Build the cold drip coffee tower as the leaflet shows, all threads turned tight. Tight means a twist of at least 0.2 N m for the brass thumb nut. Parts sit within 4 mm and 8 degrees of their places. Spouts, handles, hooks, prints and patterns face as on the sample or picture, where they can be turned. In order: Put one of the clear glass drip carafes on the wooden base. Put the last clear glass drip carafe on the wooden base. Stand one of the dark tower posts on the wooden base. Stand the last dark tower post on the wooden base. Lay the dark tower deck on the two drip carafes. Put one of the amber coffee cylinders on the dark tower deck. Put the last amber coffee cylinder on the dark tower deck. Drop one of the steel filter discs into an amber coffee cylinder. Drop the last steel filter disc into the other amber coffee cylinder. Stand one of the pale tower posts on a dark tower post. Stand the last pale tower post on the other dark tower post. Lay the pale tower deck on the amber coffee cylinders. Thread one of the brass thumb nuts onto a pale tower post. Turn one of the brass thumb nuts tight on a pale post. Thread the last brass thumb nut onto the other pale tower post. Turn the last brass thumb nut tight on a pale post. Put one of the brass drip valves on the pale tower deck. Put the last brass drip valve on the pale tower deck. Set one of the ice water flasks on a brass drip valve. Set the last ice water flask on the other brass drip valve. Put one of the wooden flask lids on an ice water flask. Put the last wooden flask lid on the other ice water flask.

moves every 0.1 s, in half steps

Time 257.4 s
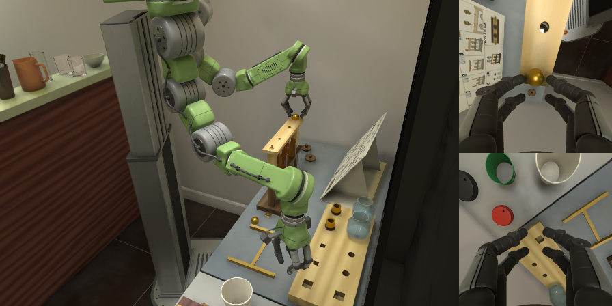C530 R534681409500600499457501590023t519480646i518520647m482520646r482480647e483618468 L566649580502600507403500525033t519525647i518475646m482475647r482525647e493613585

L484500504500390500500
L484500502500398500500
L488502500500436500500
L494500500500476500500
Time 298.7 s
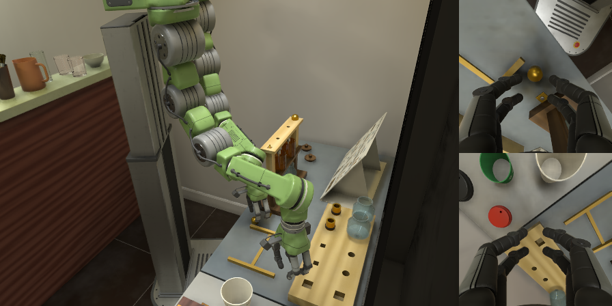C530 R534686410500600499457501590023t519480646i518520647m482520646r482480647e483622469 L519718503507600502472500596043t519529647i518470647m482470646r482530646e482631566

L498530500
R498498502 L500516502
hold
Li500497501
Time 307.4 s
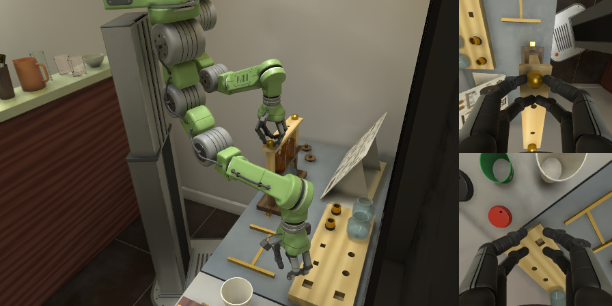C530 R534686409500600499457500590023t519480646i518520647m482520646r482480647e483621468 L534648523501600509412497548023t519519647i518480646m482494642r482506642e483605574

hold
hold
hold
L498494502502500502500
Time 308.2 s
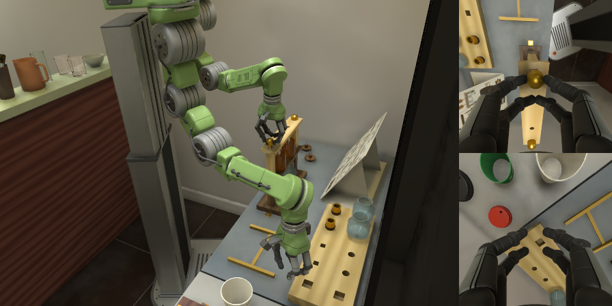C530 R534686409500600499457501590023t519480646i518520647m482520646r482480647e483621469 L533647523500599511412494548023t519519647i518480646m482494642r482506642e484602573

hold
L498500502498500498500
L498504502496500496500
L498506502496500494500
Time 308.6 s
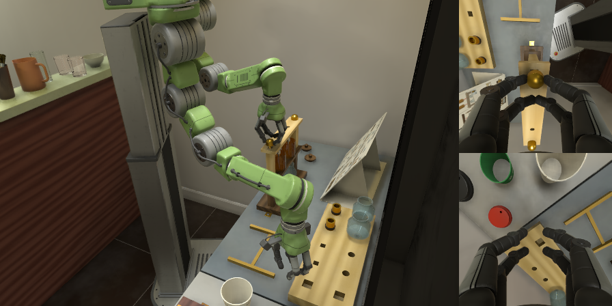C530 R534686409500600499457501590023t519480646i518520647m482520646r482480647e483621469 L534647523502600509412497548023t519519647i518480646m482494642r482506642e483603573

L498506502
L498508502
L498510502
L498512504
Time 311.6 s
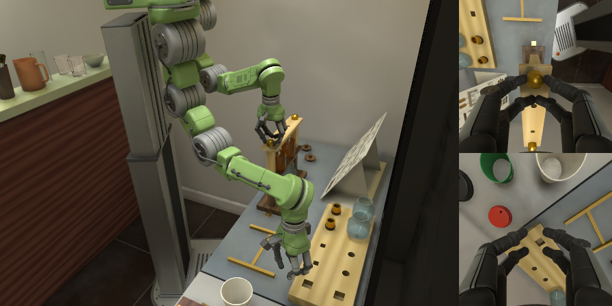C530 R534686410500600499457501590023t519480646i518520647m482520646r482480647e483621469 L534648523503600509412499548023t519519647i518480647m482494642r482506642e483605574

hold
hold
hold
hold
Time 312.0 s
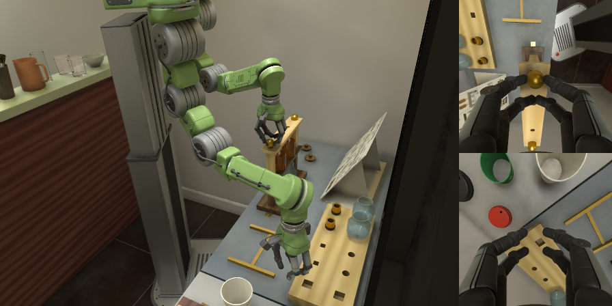C530 R533686409500600500457501590023t519480646i518520647m482520646r482480647e483621469 L533647523503600509412498548023t519519647i518480647m482494642r482506642e483605574

L500500504
L500502504
L498506504
L498506502
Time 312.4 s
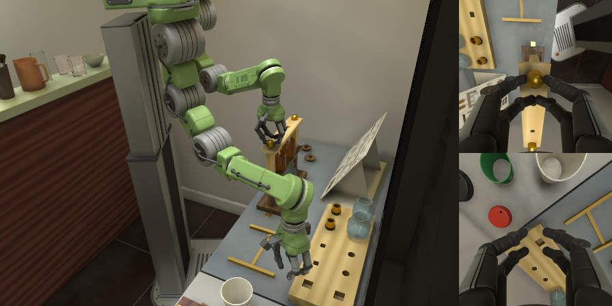C530 R534686409500600499457501590023t519480646i518520647m482520646r482480647e483621469 L534648523502600509412498548023t519519647i518480647m482494642r482506642e483605574

L498506502
L498506502
L498506502
L498504502
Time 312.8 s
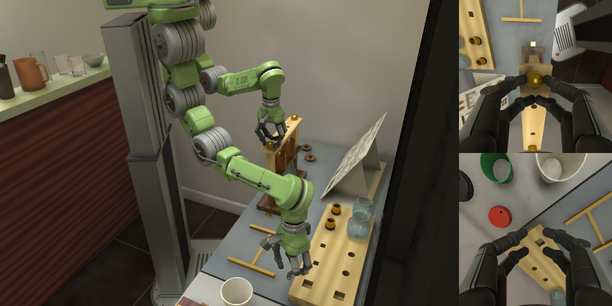C530 R534686409500600499457501590023t519480646i518520647m482520646r482480647e483621469 L534650523503600509412498548023t519519647i518480646m482494642r482506642e483606574

hold
hold
L504502500498548500500
L508502494496594500500
L508500492496612500500
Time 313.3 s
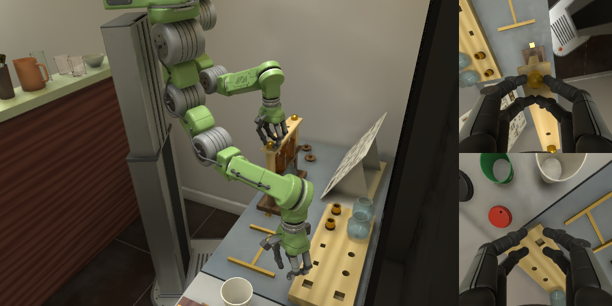C530 R534686409500600499457501590023t519480646i518520647m482520646r482480647e483621469 L535650522505600506433499574022t519519647i518480646m482494642r482506642e482606575

Re500502500 L506500490498614500500e496484504
L504500486500614500500e498482502
L502500486500614500500
L498500486500614500500
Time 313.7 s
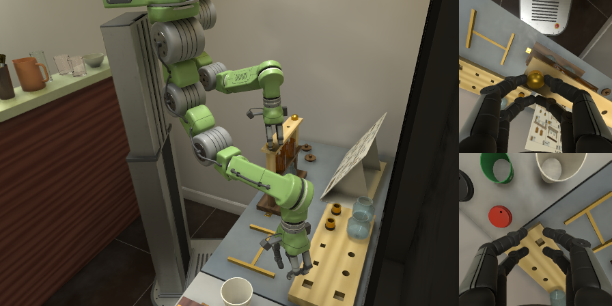C530 R534686409500600499457501590023t519480646i518520647m482520646r482480647e483621468 L536650519507600500502500600022t519519647i518480646m482494642r482506642e482603576

L494500488500612500500e500502500
L490500490500612500500e500508500
L488500490500614500500e500502500
L486500492498614500500
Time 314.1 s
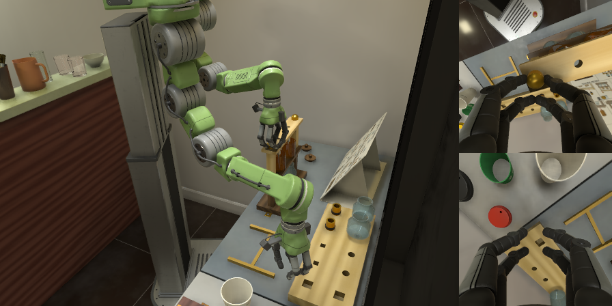C530 R534686409500600499457501590023t519480646i518520647m482520646r482480647e483622469 L535650516504600495583500556022t519519647i518480647m482494642r482506642e482603575

L486500496498614500500e500500500
L484500500500612500500e502502500
L484500502500614500500e502502498
L484500506500614500500e502502498
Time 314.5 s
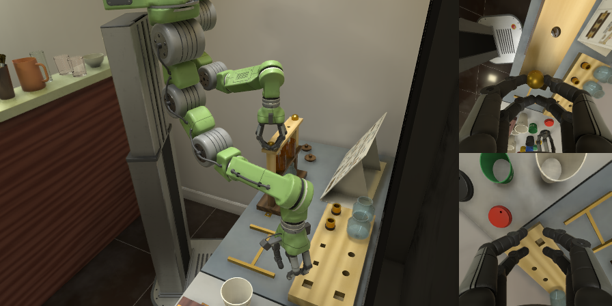C530 R534686409500600499457501590023t519480646i518520647m482520646r482480647e483622468 L532650515498600494597500475022t519518646i518480647m482494642r482506642e482603575

L486500510498614500500
L488500512498612500500e502494500
Re500492500 L490500514500612500500e502500498
L494500514500614500500t499485494i501520492e504502496
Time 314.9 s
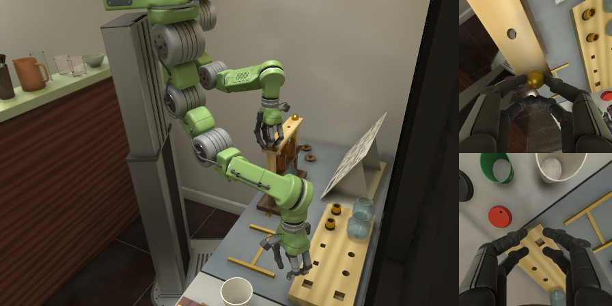C530 R534686409500600499457500590023t519480646i518520647m482520646r482480647e483622469 L529650517494600497546500411022t519519647i518480647m482494642r482506642e482602575

L496502516500614500500e502500498
L500500518500614500500i501520492e502500498
L502500516500614500500e502498498
L506500516500612500500e502494498
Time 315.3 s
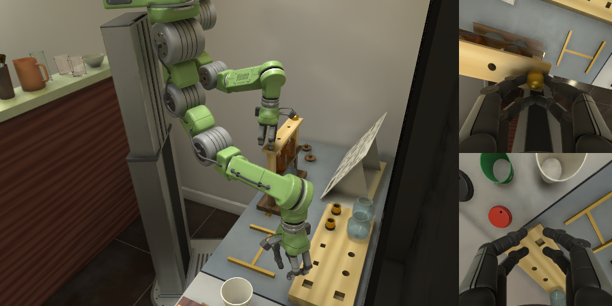C530 R534686409500600499457501590023t519480646i518520647m482520646r482480647e483621468 L529650520493600502463500407022t518518646i518480646m482494642r482506642e483602575

L508500514500606500500e502498498
L506500510500566500500
L502500504500526500500
hold
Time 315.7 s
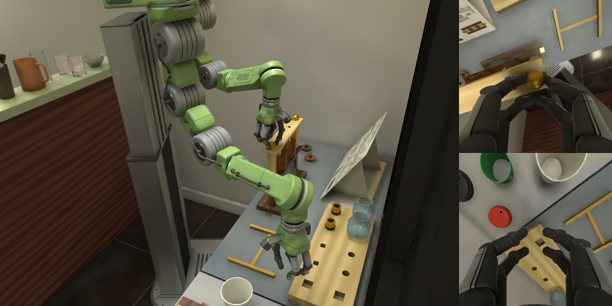C530 R534686409500600499457501590023t519480646i518520647m482520646r482480647e483621468 L531650522495600505422500437022t518518646i518480646m482494642r482506642e483601575

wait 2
L498498504t500489496i501515495m500504498r500496498
L496496504t500496499i500505499m500501500r500499500
L498496504t500501500i500499500m500499500r500501500
L498496502500492500500t500501500i500499500m500499500r500501500
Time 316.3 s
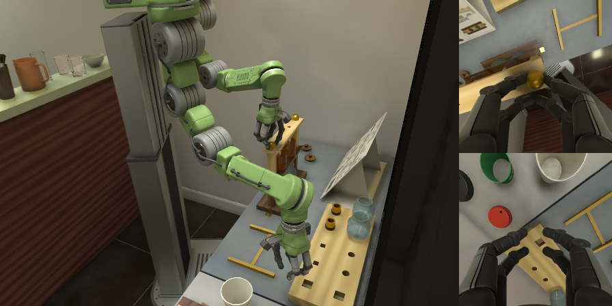C530 R534686409500600499457500590023t519480646i518520647m482520646r482480647e483621469 L530650522495600506422500437025t518520647i518479647m482493642r482507642e483601575

L494496498500454500500t500501500i500498500m500498500r500502500
L490494492500414500500t500501500i500498500m500497500r500503500
L490494490500394500500t500505499i500495499m500492501r500508501
L492496488500390500500m500488503r500512503e500514498
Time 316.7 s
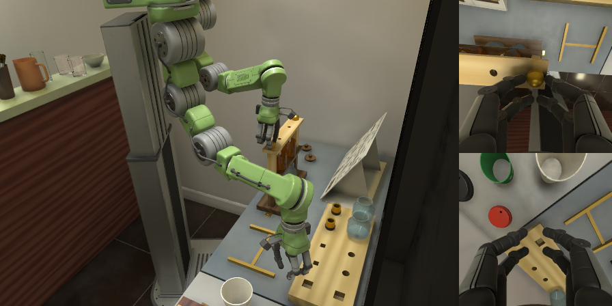C530 R534686409500600499457501590023t519480646i518520647m482520646r482480647e483621469 L529649520493600503456500410029t518522647i518477647m482491642r482509642e483604574

L496500486500390498500t500502500i500498500m500488503r500512503e500510500
L498500486500390500500i500501500m500491503r500509503e502510498
Re500504500 L502498488500390500500m500494502e504516496
L506498488500390500500i500501500r500503501
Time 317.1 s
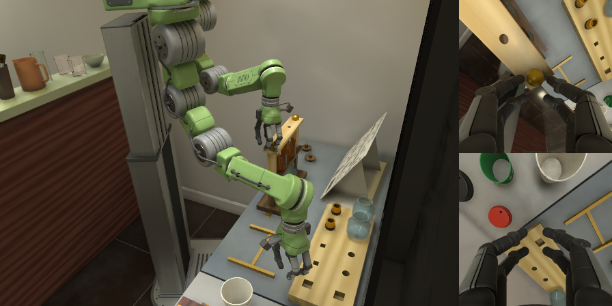C530 R534686409500600499457501590023t519480646i518520647m482520646r482480647e483622469 L529649516494600497545500411034t518525647i518475646m482477646r482523646e484607574

Re502496498 L508500490500390500500e504522496
Re502494498 L510498492500390500500e502516496
L512498496500390500500r500501500
L514500498500390498500
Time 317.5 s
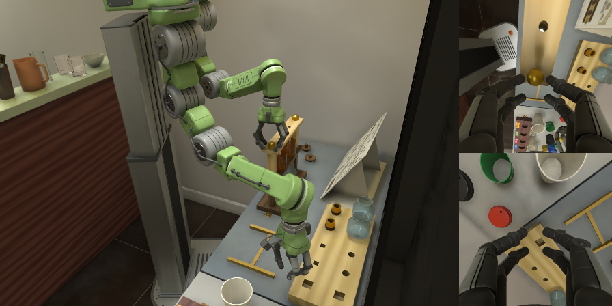C530 R534686409500600499457501590023t519480646i518520647m482520646r482480647e483621468 L532649514498600493596500473034t518525647i518475646m482476647r482524646e485611573

L514500502500390498500e502512498
L514498504500390500500
L512500508500390500500
L512500510500390500500e502508496
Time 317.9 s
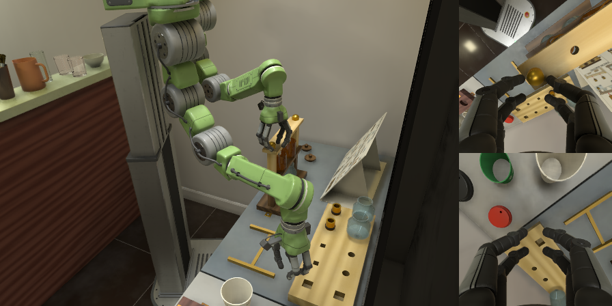C530 R534686409500600500457500590023t519480646i518520647m482520646r482480647e483621469 L536649515504600495585500552034t518525647i518475646m482476647r482524646e485614572

L510498512500392500500e500498498
Re500506500 L506498516500392500500e498490502
L502500518500390500500e496490502
Re500502498 L502500518500390500500e498488504
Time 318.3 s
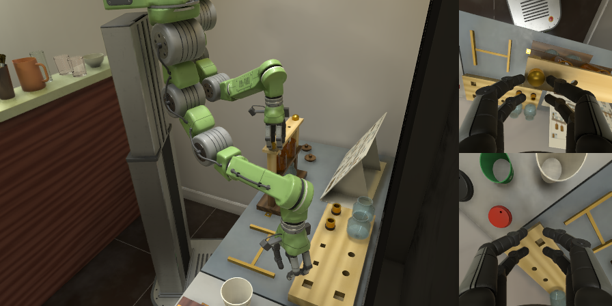C530 R533686409500600500457500590023t519480646i518520647m482520646r482480647e483621469 L537649518506600499520500598034t518525647i518475646m482476647r482525646e485613572

Re502502498 L498498518500390498500e498486504
Re502504498 L494500518500390498500e496482504
Re500504500 L492500516500390500500e496482504
L490500514500390500500
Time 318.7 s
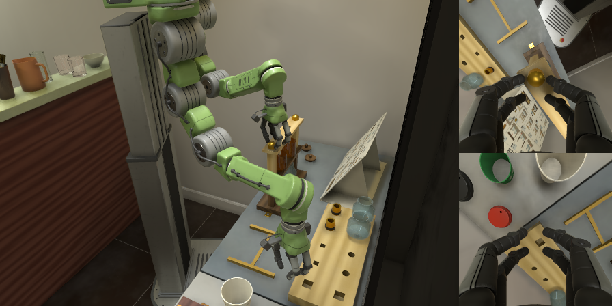C530 R534686409500600499457500590023t519480646i518520647m482520646r482480647e483622469 L537649521506600505442499581034t518525647i518475646m482476647r482525646e484610573

L486502512500390500500
L484502510498398500500
L490500506498436500500
L496500504500476500500
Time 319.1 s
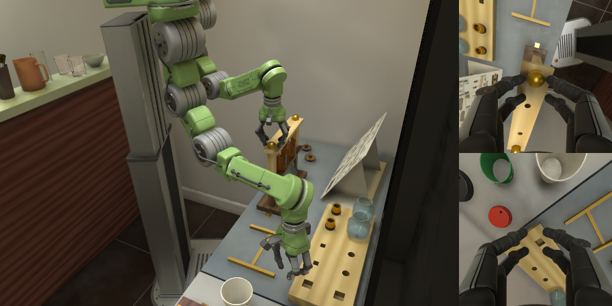C530 R534686409500600499457500590023t519480646i518520647m482520646r482480647e483622469 L534650523502600506404500528034t518525647i518475646m482476647r482525646e484612573

hold
hold
L496498502
L494498502
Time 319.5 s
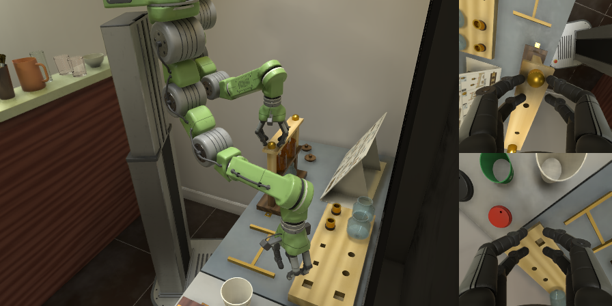C530 R534686409500600499457501590023t519480646i518520647m482520646r482480647e483622469 L534649523501600507403500524034t518525647i518475646m482476647r482525646e484612573

hold
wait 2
Lt500494500i500504500m500505500r500495500
hold
Lt500494500i500505500m500505500
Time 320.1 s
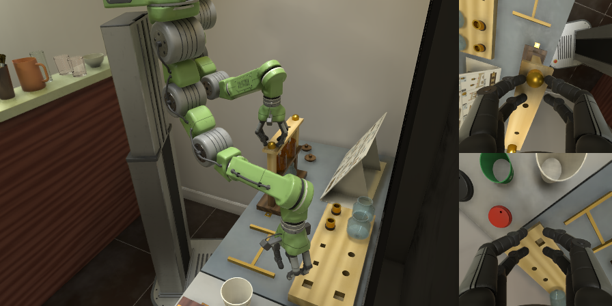C530 R534686409500600499457501590023t519480646i518520647m482520646r482480647e483622469 L534649523501600507403500524027t518520647i518477646m482479647r482521646e484611573

Lt500499500i500500501m500504500r500495500
Lt500496499i500505499m500504499r500496499
Lt500492497i500510497m500508497r500492497
Li500512496m500509497r500492497
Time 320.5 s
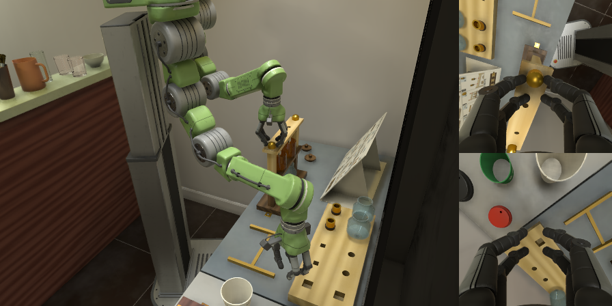C530 R534686409500600499457501590023t519480646i518520647m482520646r482480647e483622469 L534649523501600507403500524026t518519647i518478647m482483646r482517646e484611573

Lt500491497i500513496m500508497r500492498
Lr500496499
hold
hold
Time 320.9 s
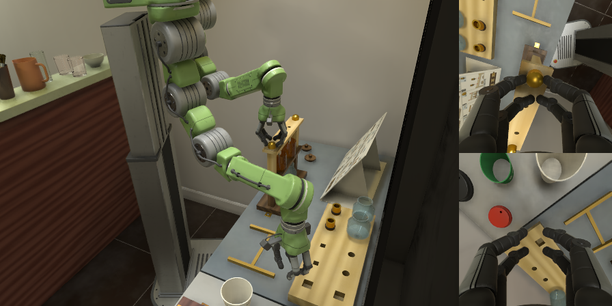C530 R534686409500600499457501590023t519480646i518520647m482520646r482480647e483622469 L534650523501600507403500524024t518519647i518479647m482492643r482509643e484612573

Re500502500 L504498500500548500500e496476504
L510498496500596500500
L512498492498614500500
L508498490498614500500
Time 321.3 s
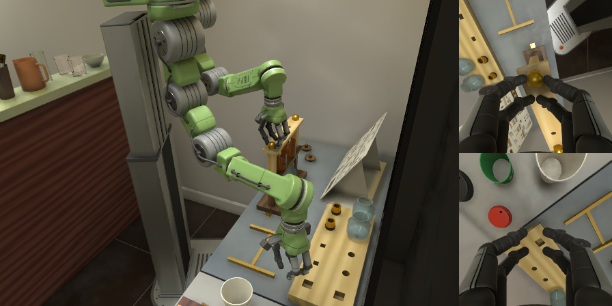C530 R534686409500600499457500590023t519480646i518520647m482520646r482480647e483622469 L536650522504600505431499573024t518519647i518479647m482492643r482509643e484608574

L506498488500614498500
L502498486500614498500
L498498484500614500500
L496498486498614500500
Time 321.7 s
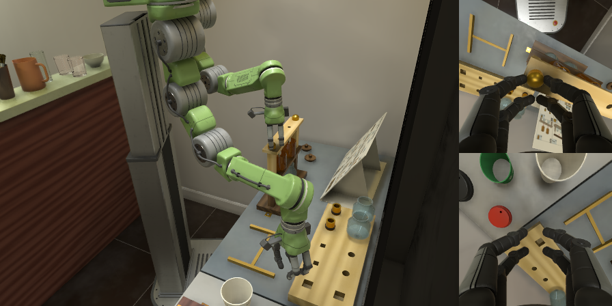C530 R534686409500600499457501590023t519480646i518520647m482520646r482480647e483622469 L537650518507600499521499598024t518519647i518479647m482492643r482509643e483606574

L492500488498612500500
L488498488500614500500
L484498490500614500500
L484498494500614500500
